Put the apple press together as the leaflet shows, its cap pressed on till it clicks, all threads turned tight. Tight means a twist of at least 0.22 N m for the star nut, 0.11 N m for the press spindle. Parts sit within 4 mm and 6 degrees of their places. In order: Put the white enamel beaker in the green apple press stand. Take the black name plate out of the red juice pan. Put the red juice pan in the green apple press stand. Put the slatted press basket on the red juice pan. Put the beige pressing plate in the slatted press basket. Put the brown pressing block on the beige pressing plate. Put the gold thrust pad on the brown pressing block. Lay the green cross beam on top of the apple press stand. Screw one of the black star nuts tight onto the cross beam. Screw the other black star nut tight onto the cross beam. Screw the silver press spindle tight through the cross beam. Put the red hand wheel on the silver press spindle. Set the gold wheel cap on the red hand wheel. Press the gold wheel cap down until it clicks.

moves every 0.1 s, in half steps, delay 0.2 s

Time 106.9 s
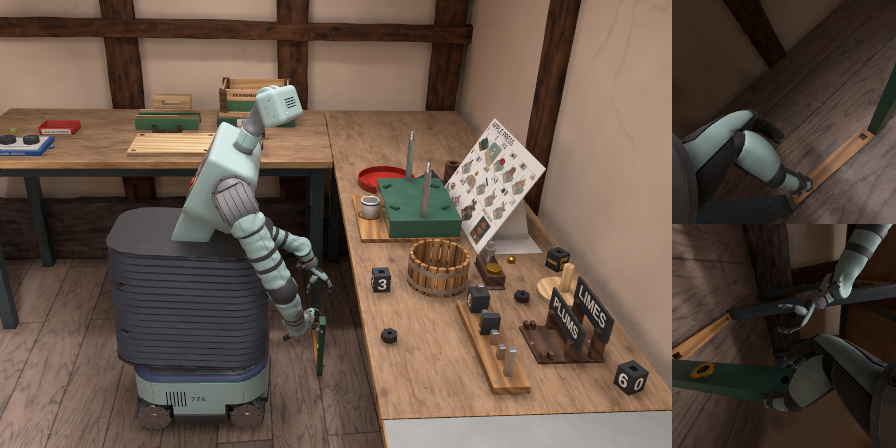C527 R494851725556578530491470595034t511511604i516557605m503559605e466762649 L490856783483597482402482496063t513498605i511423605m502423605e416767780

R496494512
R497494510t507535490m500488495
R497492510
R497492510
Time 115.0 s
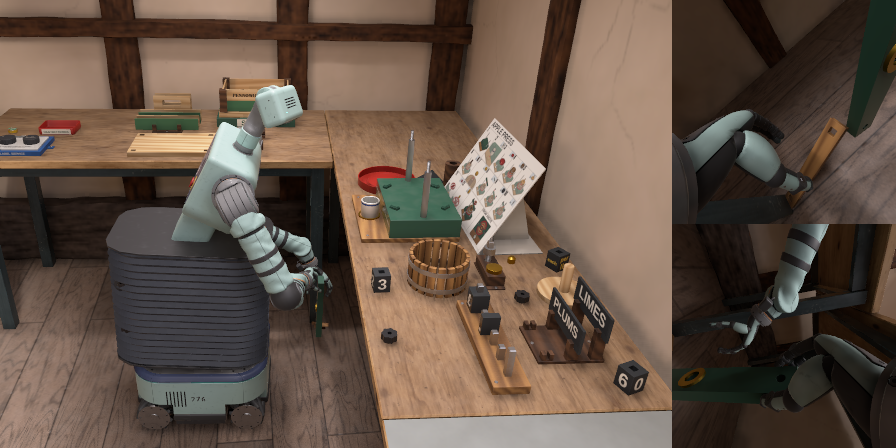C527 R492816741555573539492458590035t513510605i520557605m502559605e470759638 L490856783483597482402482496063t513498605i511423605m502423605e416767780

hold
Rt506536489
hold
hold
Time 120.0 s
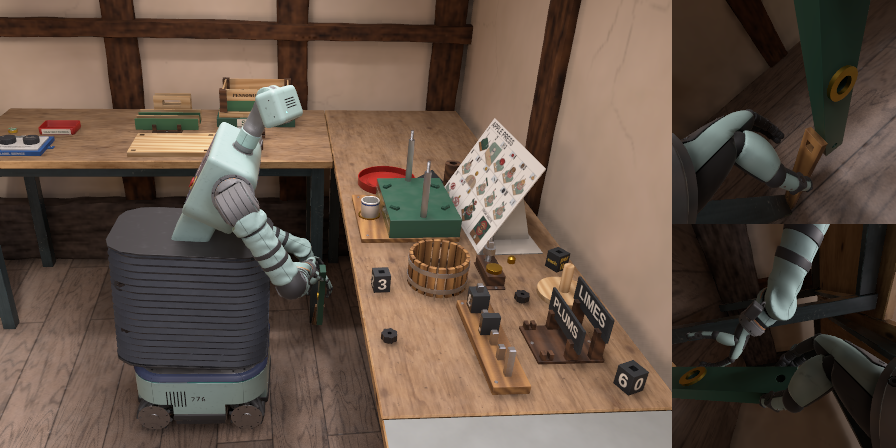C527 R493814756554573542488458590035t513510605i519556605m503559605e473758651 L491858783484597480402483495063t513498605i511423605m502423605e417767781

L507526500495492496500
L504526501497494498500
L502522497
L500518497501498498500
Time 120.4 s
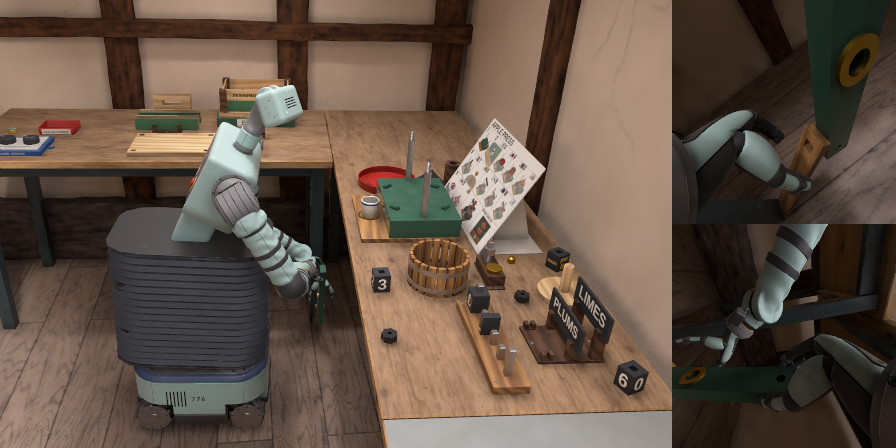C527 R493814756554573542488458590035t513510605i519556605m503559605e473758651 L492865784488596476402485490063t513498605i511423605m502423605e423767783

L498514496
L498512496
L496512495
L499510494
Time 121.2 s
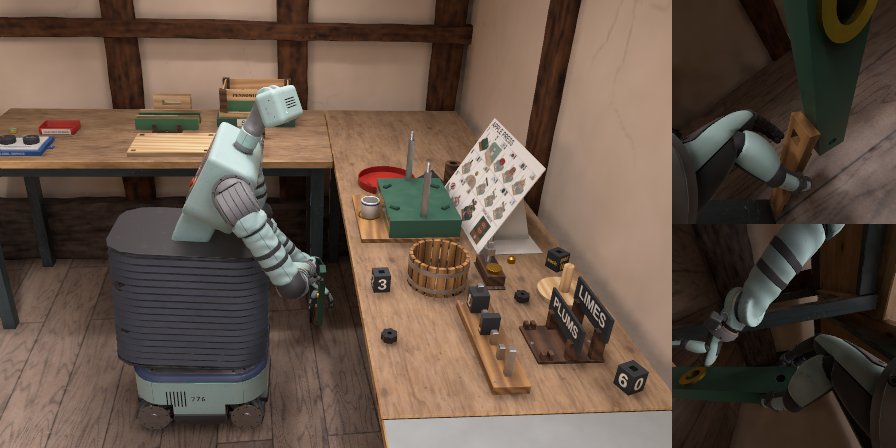C527 R493814756554573542488458590035t513510605i519556605m503559605e473758651 L492873782489597476402486489063t513498605i511423605m502423605e434767782

hold
hold
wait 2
L500492497
hold
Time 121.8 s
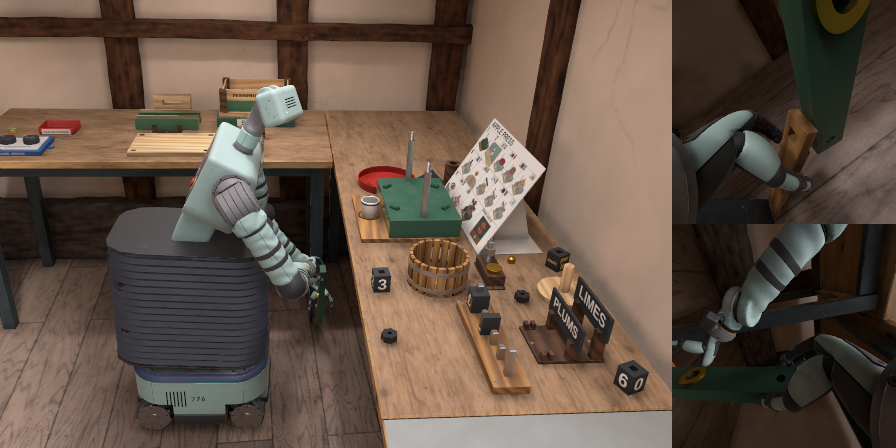C527 R493814756554573542488458590035t513510605i519556605m503559605e473758651 L492874782489597476402486489063t513498605i511423605m502423605e436767782

hold
L498494499
hold
Li501501500m501503500
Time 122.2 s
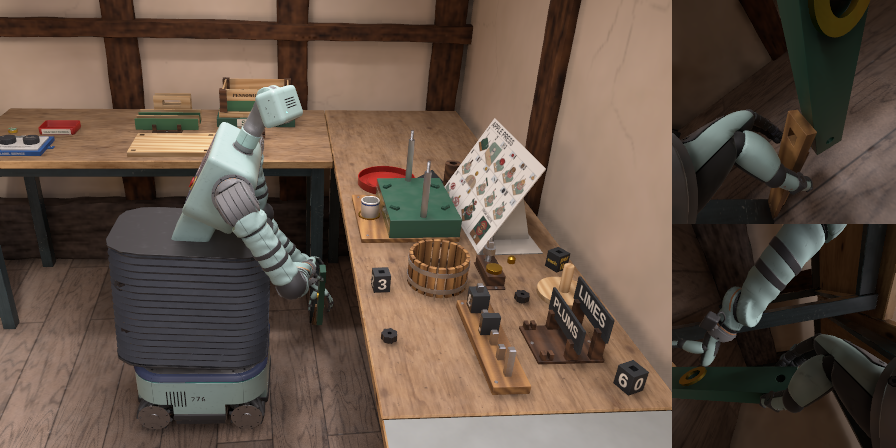C527 R493814756554573542488458590035t513510605i519556605m503559605e473758651 L492874782489597476402486489063t513498605i511423605m502423605e436767782

Lt499498500i501503500m501505500
Li501504500m501505500
Li500504500m501505500
Lt500498500i499504500m501505500
Li499504500m501505500
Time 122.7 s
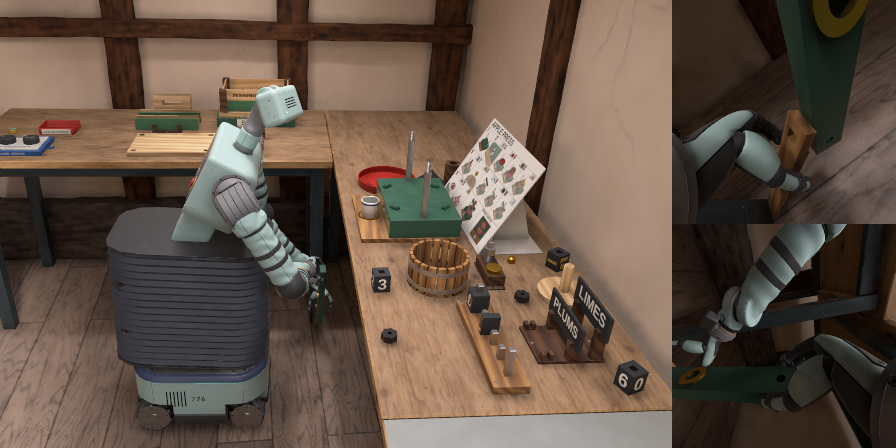C527 R493814756554573542488458590035t513510605i519556605m503559605e473758651 L492874782489597476402486489058t513497605i513427605m503427605e435767782

Lm500505500
Lt500498500i500503500m500505500
Li500503500m500505500
Lt500498499i500502499m501506499
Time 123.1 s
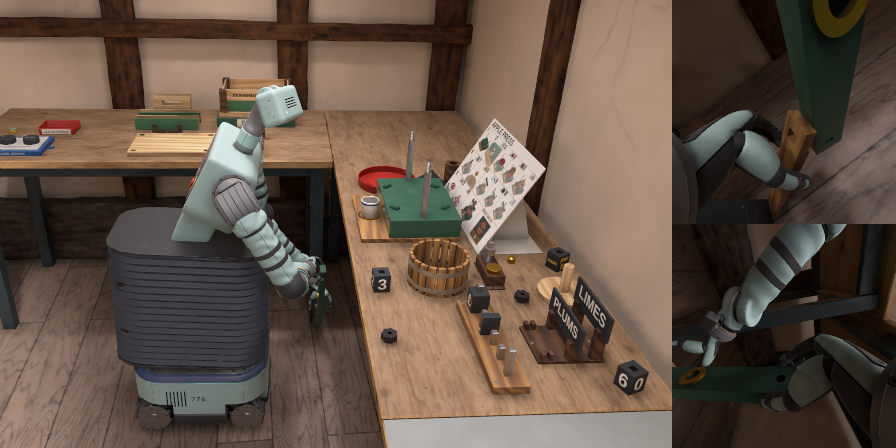C527 R493814756554573542488458590035t513510605i519556605m503559605e473758651 L492874782489597476402486489052t513495605i513431605m503432606e435767782

Lt500498499i499502499m501506499
Lt500497500i499502500m501505500
Lt500495500i499501500m500505500
Lt500494500i499501500m500505500
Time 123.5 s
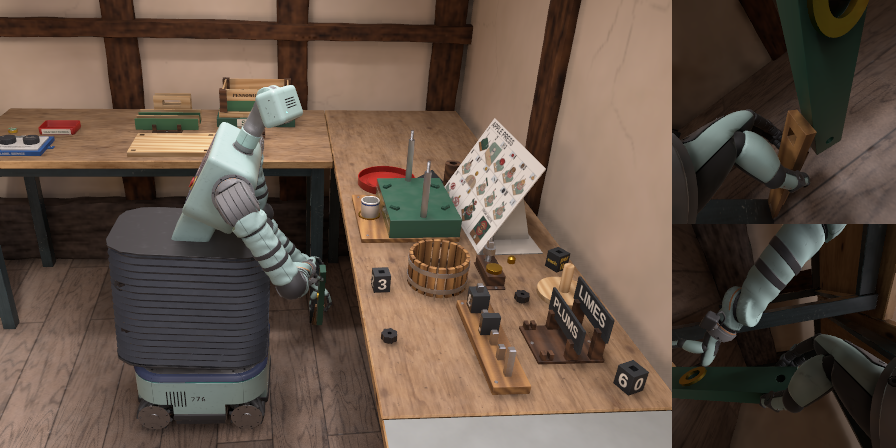C527 R493814756554573542488458590035t513510605i519556605m503559605e473758651 L492874782489597476402486489044t513493604i513436604m503437605e435767782

Lt500495500i499501500m500506500
Lt500495500m501506500
Lt500499500i501501500m501501499
Lm501500499
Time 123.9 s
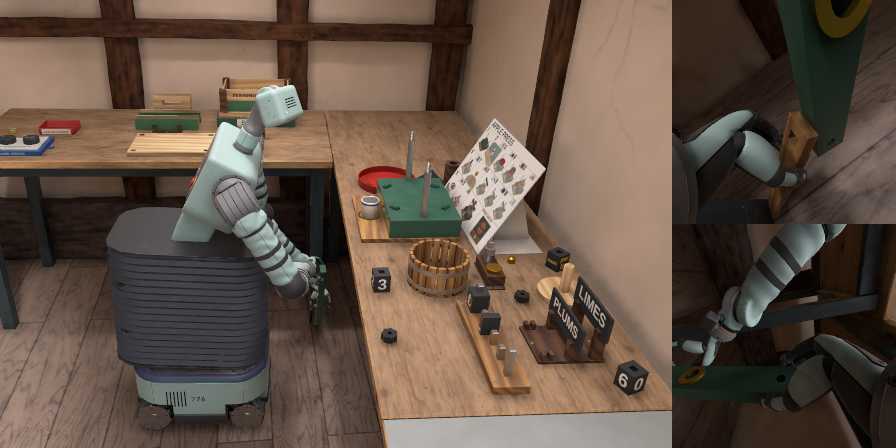C527 R493814756554573542488458590035t513510605i519556605m503559605e473758651 L492874782489597476402486489035t513488605i513439604m503441606e435767782

Li502501501
Li502501501
Li502502501
Li502503500
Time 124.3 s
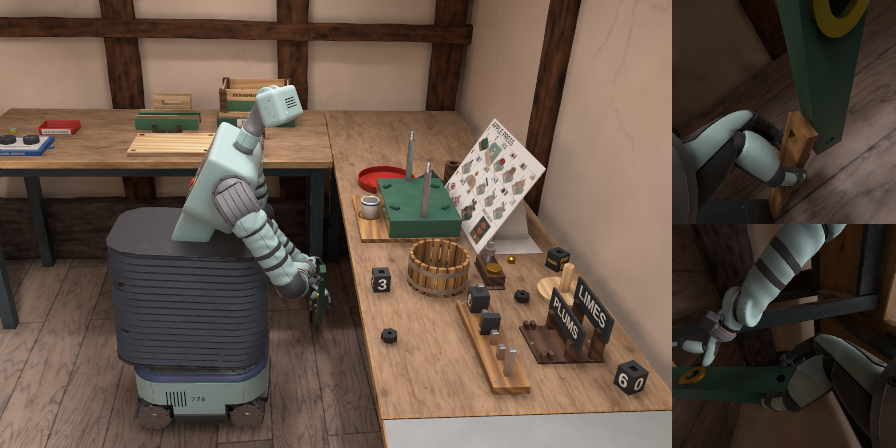C527 R493814756554573542488458590035t513510605i519556605m503559605e473758651 L492874782489597476402486489036t513488605i514440605m503440605e435767782

Li501504500
Lt500495500i501502500m500502500
Lt501486498i500506498m500504499
Lt501479496i500510497m500506498
Lt501478495i500513496m500507497
Lt502478495i501514496m500508497
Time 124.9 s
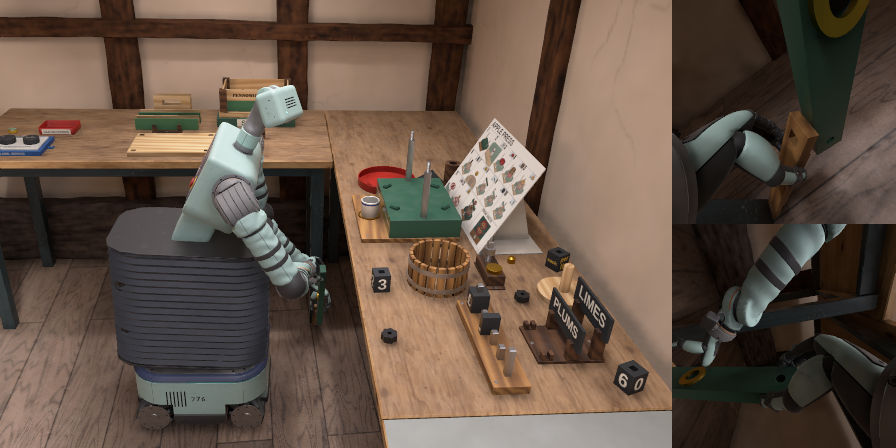C527 R493814756554573542488458590035t513510605i519556605m503559605e473758651 L492874782489597476402486489033t513486605i517442605m504441605e435767782

hold
hold
R499492482
R501492466500500500500 Lt501485497i499507498m501506499
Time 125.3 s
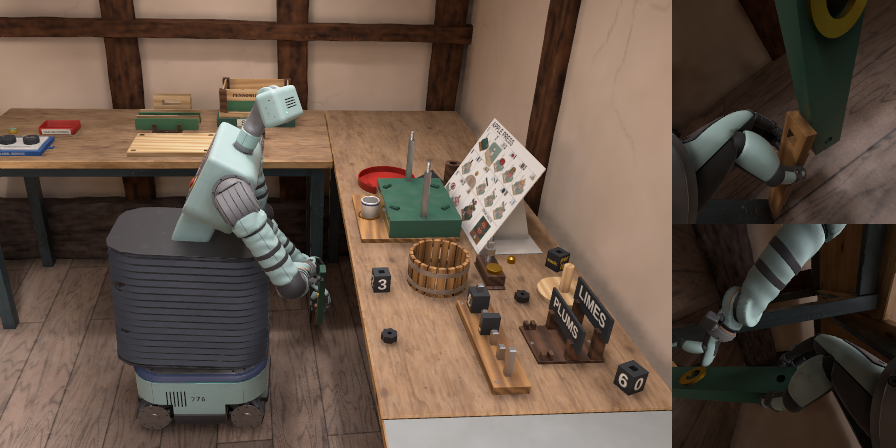C527 R493814756554573542488458590035t513510605i519556605m503559605e473758651 L492874782489597476402486489030t513485604i518444605m503441605e435767782

R501492461t503536490i498479492m501487495e514492468
R501492458498502499500e514490468
R502492457497502500500e506494465 Li499508498
R501494458497502500500e503494465 L500492500
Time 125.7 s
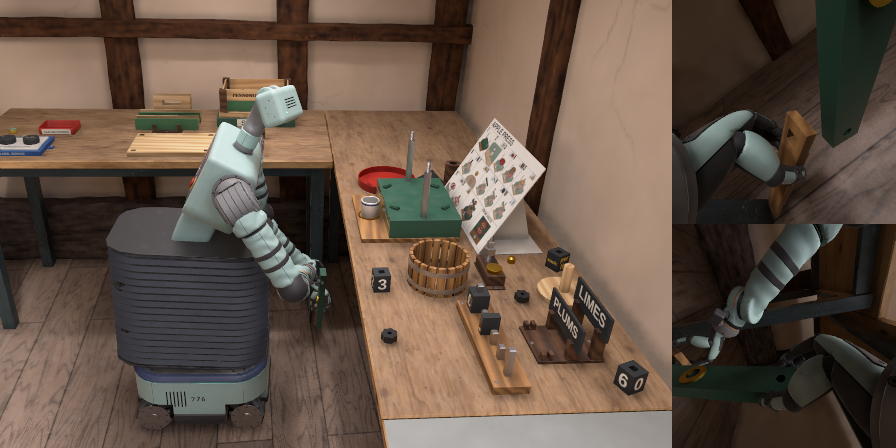C527 R494813748554574541488459590035t514510605i517557605m504558605e475757643 L492874782489597476402486489031t513485604i518444605m504441605e436767782

R498496459497502500500 L500486497
R497496458496502499500 L499478492
R497498458494504498500 L498472489e465500514
R495498459494506498500 L498468489
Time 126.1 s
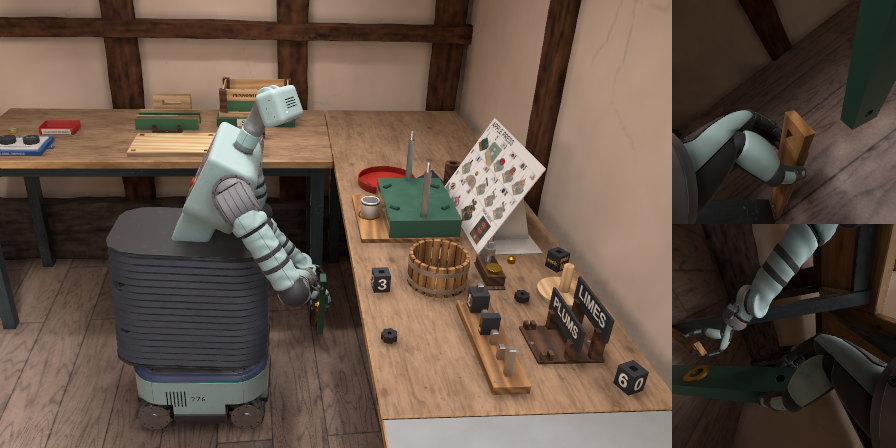C527 R494814740554575538490462592035t514510605i517557605m504558605e476756637 L492872781489597476402486489031t513485604i518444605m504441605e434767782

R495500459493506500500 L496470489497502500500t502484497i499508498m500508498
R495500459493506500500 L496470492496502502500t501485498i499506499m500507498
R495500459493506500500 L495470494i499506498
R495500459493506500500t500536490i500480492 L495470494499502502500t500486497
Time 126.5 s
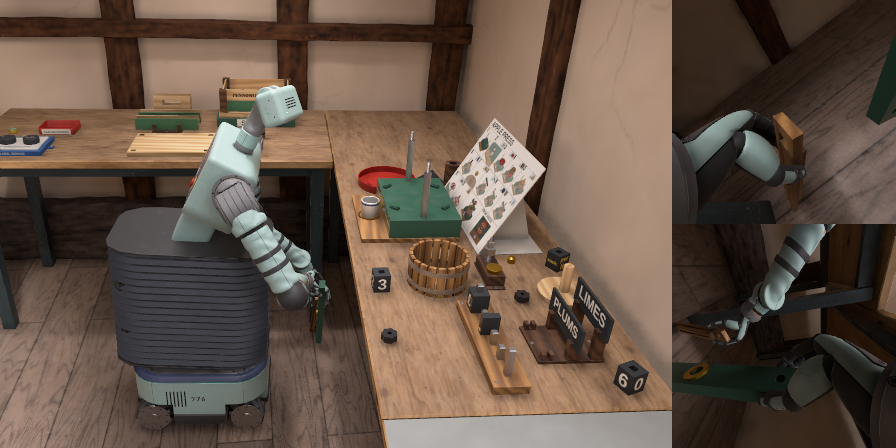C527 R493815729556577530494468594035t515510605i517557605m504558605e475754629 L491866779488596475402485490029t514484604i517445605m504441606e424767783

R494500461493506500500e501490478 L495470494498504503500
R494500461493506500500 L496470495t500484496i500508498m500508497
R495498459493506500500 L496470495499502502500t500482496i500509498m501509497
R494500461493506500500 L495472494498502503500t501480495i500510497m501510496
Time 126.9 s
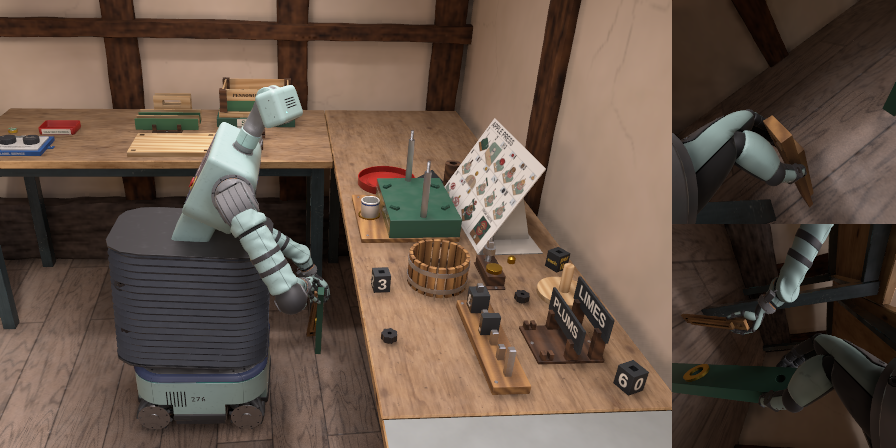C527 R493817720557579523498474596035t514510605i517557605m504558605e475752623 L491860778486596474402483492029t514484604i517445605m503441606e419767782

R494500461493506500500 L495472494498502503500
R495500466493506500500 L495476496499502502500
R497496480 L497484498t500480495
R498494493498500499500
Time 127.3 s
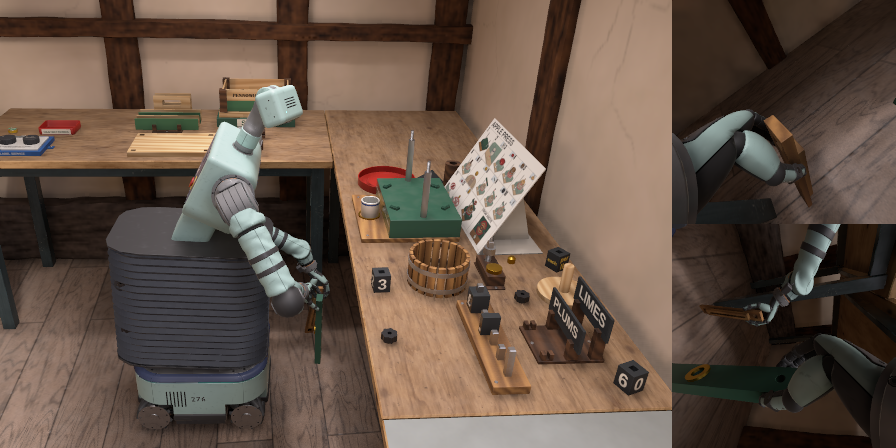C527 R492818712558580516502479598035t514510605i517557605m504558605e473751619 L489856777483595473402481494028t514484604i517445605m504441605e415767782

R498494499
Rt500537489m501489496
hold
hold
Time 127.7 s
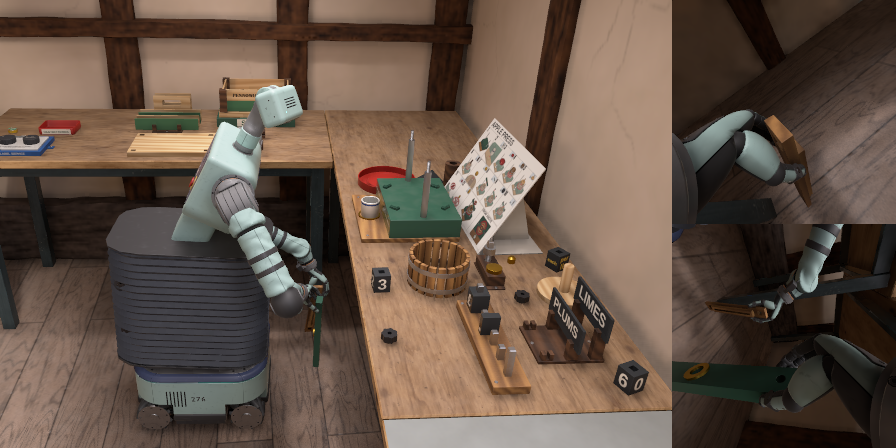C527 R492818711558580515503480598035t514510605i517557605m504558605e472751617 L489855777483595473402481494028t514484604i517445605m504441605e414766782

L500498500
R497496500
hold
L500496500
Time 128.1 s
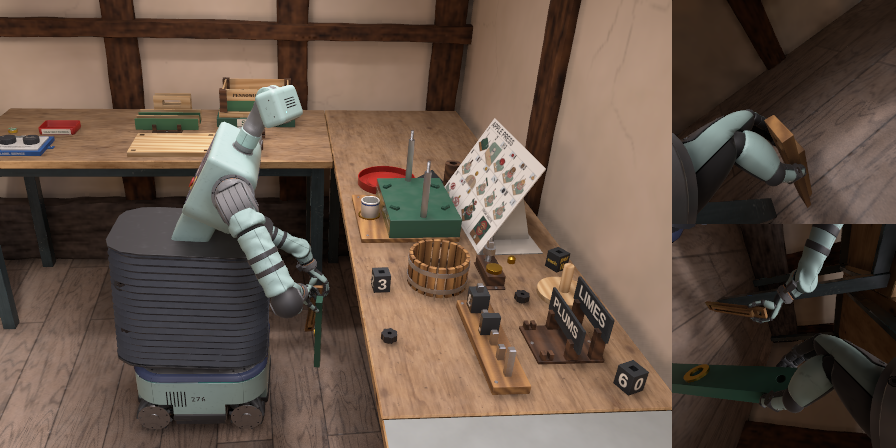C527 R492818711558580515502480598035t513510605i517557605m505558605e472751617 L489855777483595473402481494028t514484604i517445605m504441605e415766782

hold
hold
B499498499
Rt500536490 B494492498
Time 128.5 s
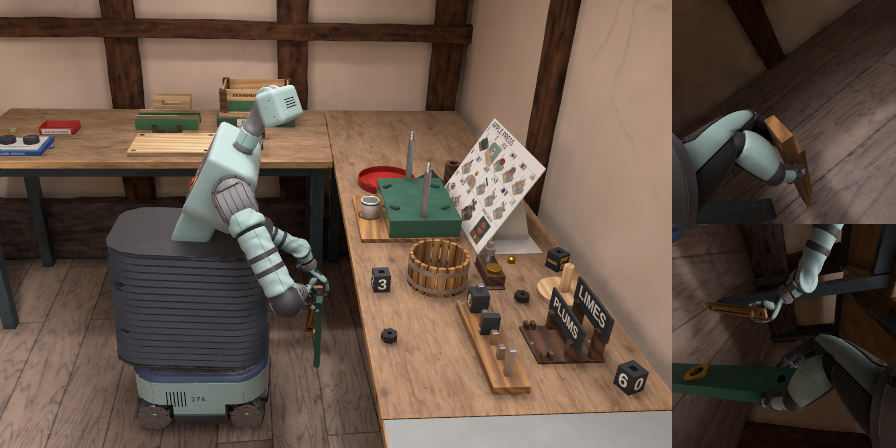C527 R492818711558580515503480598035t513510605i517557605m505558605e472751618 L489855777483595473402481494028t514484604i517445605m504441605e415766782

B488483496
L498492499500500500500 B482473494
R498492496 B476465491
L500494497 B471459490
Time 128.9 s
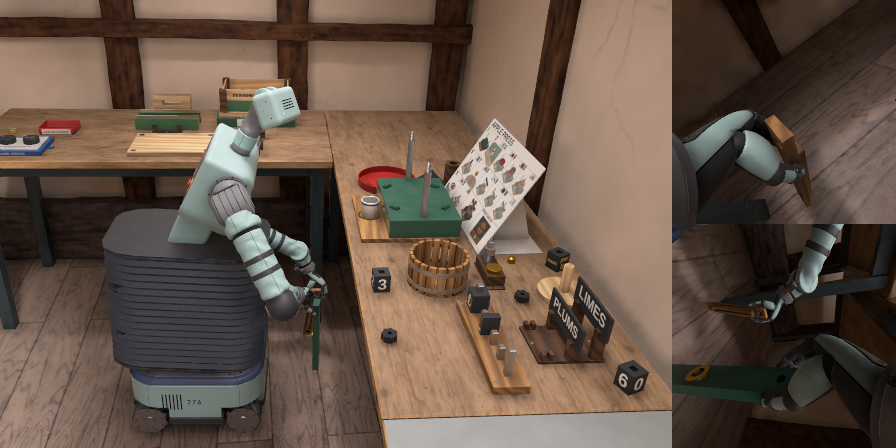C527 R489818705559580514503480598035t513510605i517557605m505558605e469751613 L487855771483595473402481495028t514484604i517445605m504441605e413766778

R498494499498500499500 B468454489
B465450487
B463448486
B463447486
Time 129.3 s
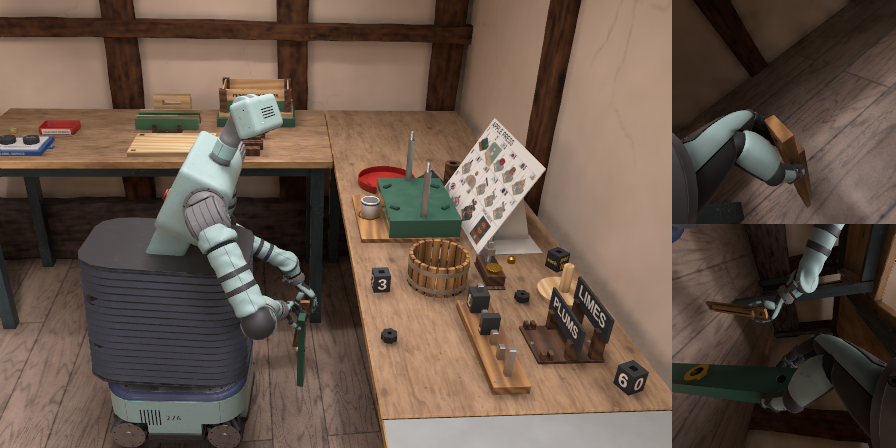C527 R474818678559580511507481598035t513510605i517557605m505558605e451751586 L475855744482595474402481499028t514484604i517445605m504441605e401766753

B464448487
B465450488
B467454488
B471459489
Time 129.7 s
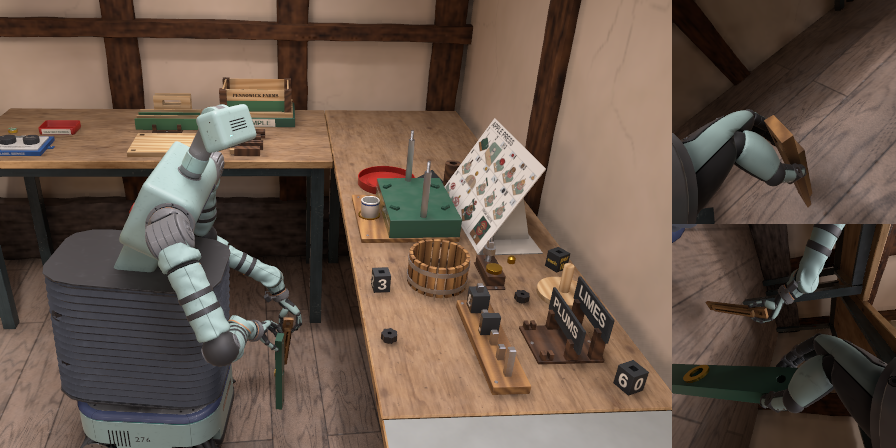C527 R458818651560580509511481597035t513510605i517557605m505558605e431751560 L462855717481595475402481503028t514484604i517445605m504441605e388766729

B476465491
R499494502 B482473494
B488482496
B494491498
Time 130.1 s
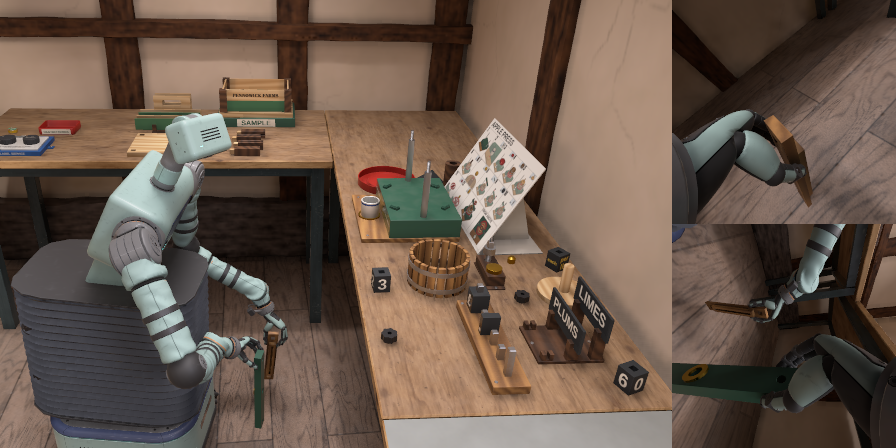C527 R446818633560580508514480597035t512510605i517556605m505558605e417751542 L452855698480595475402481505028t514484604i517445605m504441605e378766713

hold
hold
hold
Rt502537489
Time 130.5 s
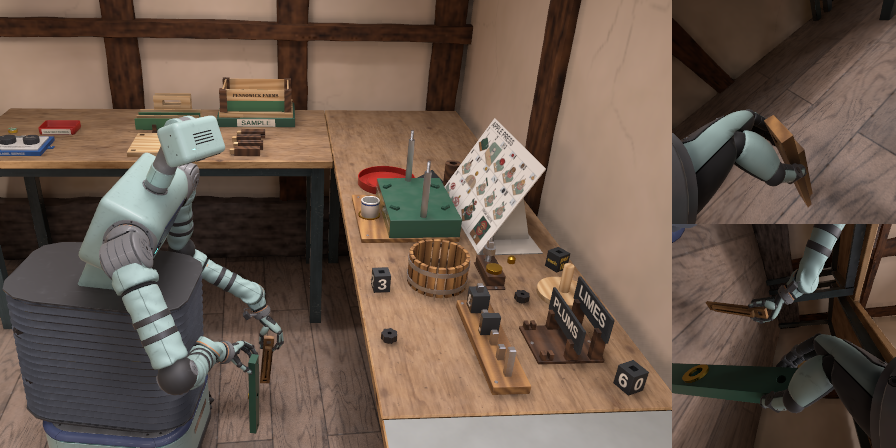C527 R445818630560580507514481597035t512510605i517556605m505558605e415751540 L450855696480595475402481506028t514484604i517445605m504441605e377766710

hold
hold
R500492500 L499494502
R504482501 L498478506
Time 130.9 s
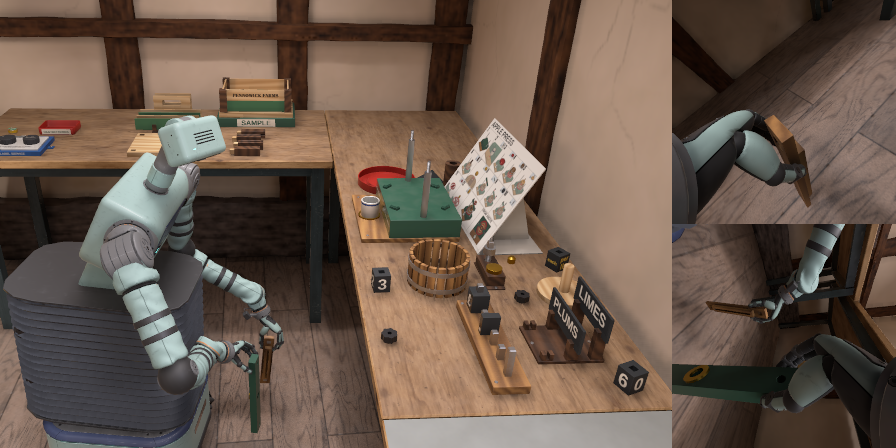C527 R445818630560580507514481597035t512510605i517557605m505558605e415751540 L450855696480595475402481506028t514484604i517445605m504441605e377766710

R513468502 L497460510498502499500
R524452501500502500500 L502442511497502498500
R535442496 L507426510496502499500
R540438493500502497500 L507418510496504499500
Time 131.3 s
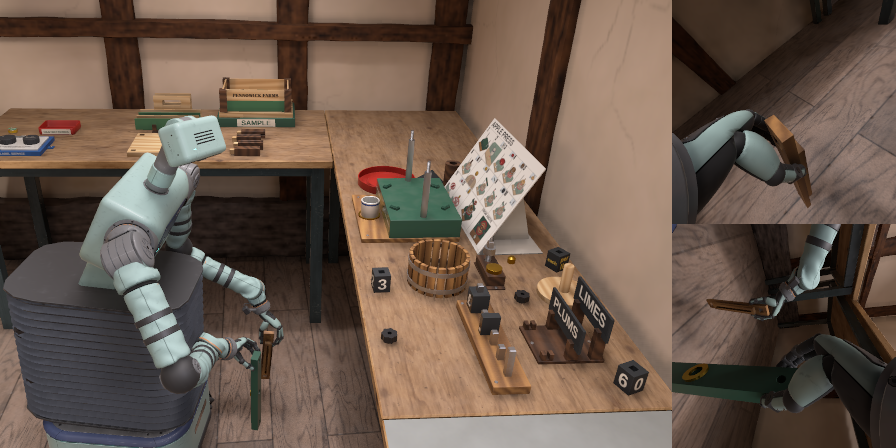C527 R447814631560580507514481597035t513510605i517557605m505558605e416750539 L450849697480595474402481507028t514484604i517445605m504441605e374766712

R542438494e540462490 L508418509
R540438493501502498500e542458491 L508418509496502499500
R539436494 L508418509496504499500
R539436494498502499500 L508416509496504499500
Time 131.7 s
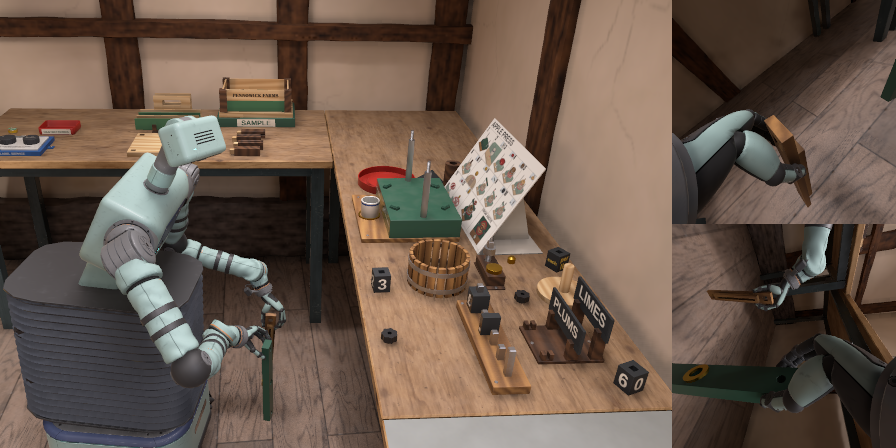C527 R457802629561579506516481597035t513510605i517557605m505558605e424743537 L452832699481594473402482509028t514484604i517445605m504441605e369763717

R541438495498504499500 L508418509496502499500e499490524
R541436495501506498500 L508418509497502498500e504490525
R537434497501508498500 L508418509497504498500e507488530
R534434501498514499500 L508418509496504499500
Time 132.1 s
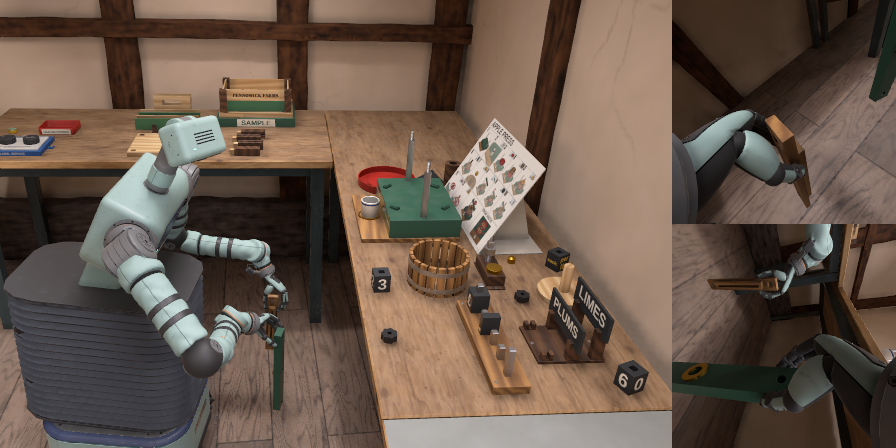C527 R467787628561579504519481596035t513510605i517557605m505558605e433731534 L455812702481594470402484512028t514484604i517445605m504441605e367760724

R532432507498518499500 L508418509496502499500
R527436510498520499500e527484520 L508420509496502499500
R524440511498522499500e525488526 L507424508496502499500
R523442509500524500500e521494528 L507424508496502499500
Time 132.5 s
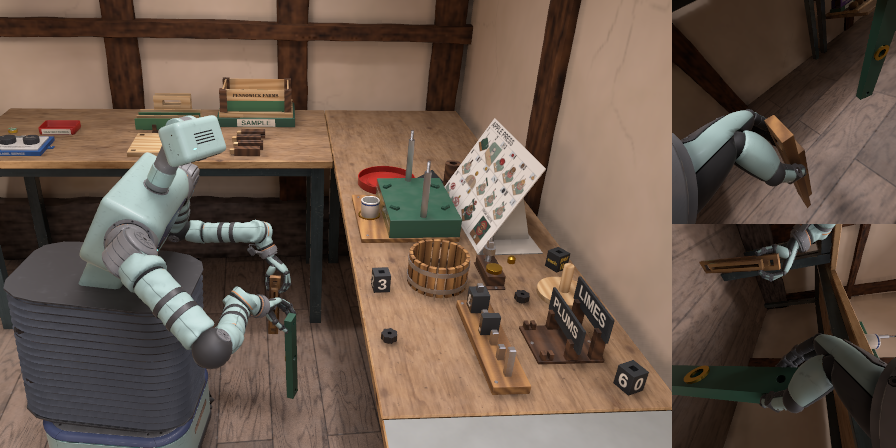C527 R475774629561579496530482593035t513510605i517557605m505558605e438726537 L457794704481593468402485514028t514484604i517445605m504441605e370756733

R517444510500524500500e520498530 L507426508496504499500
R516452509498520499500 L505436506
R512462507498514499500 L505448506498502499500
R505474504 L502470501
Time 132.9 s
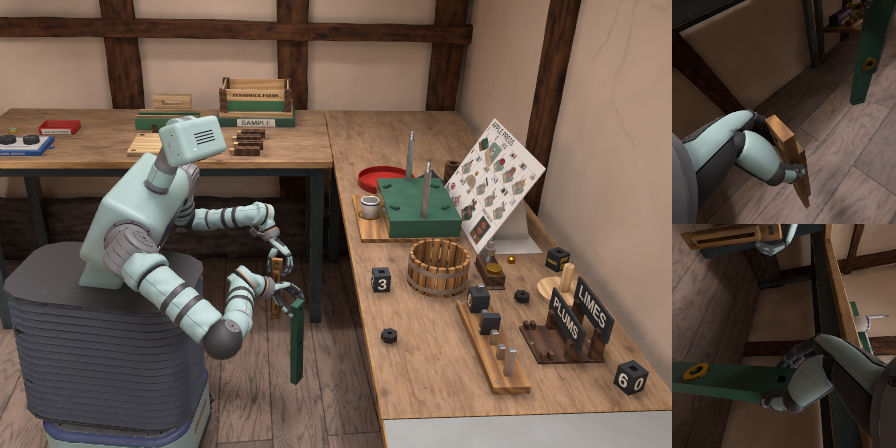C527 R479765631559579486545482588035t513510605i517557605m505558605e442725542 L458781705481592466402486517028t514484604i517445605m504441605e373753739

L498488499
R497492500501502498500
hold
hold
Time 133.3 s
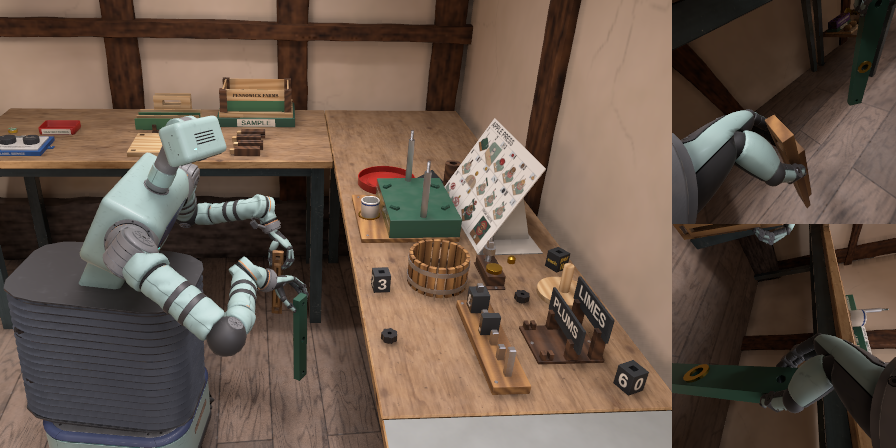C527 R481761631559579483549482585035t513510605i517557605m505558605e443726545 L459776705481592465402486517028t514484604i517445605m504441605e375750743

hold
R497486498e493500500 L500488500e505488506
R497474498498500499500e480500500 L500476500498500499500e506462522
R496464499e470492503 L497466500e504444528
